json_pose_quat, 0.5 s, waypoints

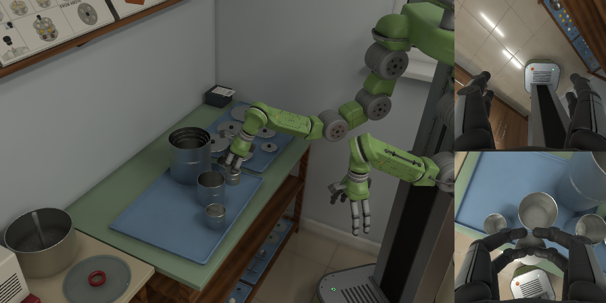R 645 -232 193, 38 -14 -91, -34 -94 0, 6, tips 19 -11 130, 18 11 131, -18 13 132, -18 -13 132. L 355 158 228, 0 0 -100, 0 -100 0, 126, tips 18 74 147, 18 -74 147, -18 -74 147, -18 74 147. Base. Camera 1014 1064 1177, -23 -80 -56, -96 27 1
{"right": {"position": [0.645, -0.232, 0.193], "rotation": [0.036, 0.963, -0.170, 0.206], "gripper": 0.006, "thumb": [0.019, -0.011, 0.130], "index": [0.018, 0.011, 0.131], "middle": [-0.018, 0.013, 0.132], "ring": [-0.018, -0.013, 0.132]}, "left": {"position": [0.355, 0.158, 0.228], "rotation": [0.000, -1.000, 0.000, 0.000], "gripper": 0.126, "thumb": [0.018, 0.074, 0.147], "index": [0.018, -0.074, 0.147], "middle": [-0.018, -0.074, 0.147], "ring": [-0.018, 0.074, 0.147]}, "base": [0.000, 0.000, 0.000]}

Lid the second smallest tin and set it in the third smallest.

{"right": {"position": [0.707, -0.172, 0.192], "rotation": [0.040, 0.959, -0.194, 0.204], "thumb": [0.019, -0.011, 0.131], "index": [0.018, 0.012, 0.131], "middle": [-0.018, -0.009, 0.114], "ring": [-0.018, 0.009, 0.114]}, "left": {"position": [0.356, 0.159, 0.228], "rotation": [-0.001, -1.000, 0.000, 0.000]}}
